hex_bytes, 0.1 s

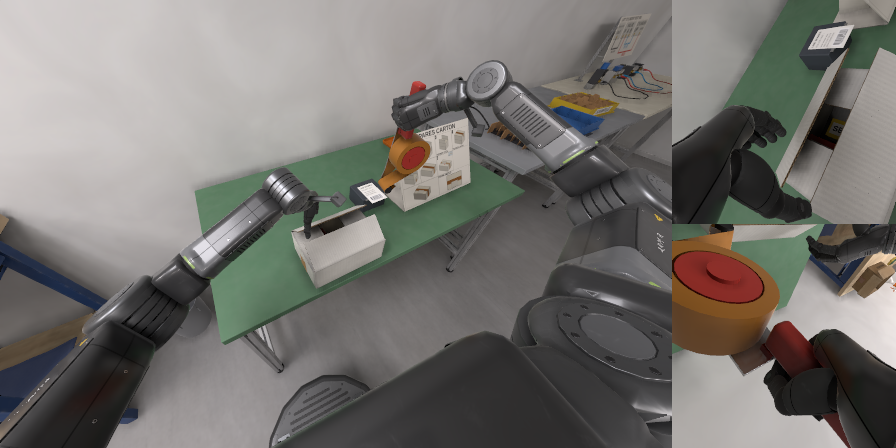R 171 249 645, -29 21 93, -79 50 -36, 0, tips 36 61 97, 19 32 82, 6 30 78, -8 26 75, -19 29 72. L -73 476 442, -1 100 0, -11 -1 -99, 80, tips 15 1 125, 21 -94 125, 4 -95 125, -12 -95 122, -28 -96 106. Base. Head -24 47. Camera 689, 0 74 67, 100 0 0

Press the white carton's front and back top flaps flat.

89F8F482C7857C07A4FFF8008008008008008008008008008008008008008008008038028918008008002A1800800800800800800800800800800800800800800800800800800800800
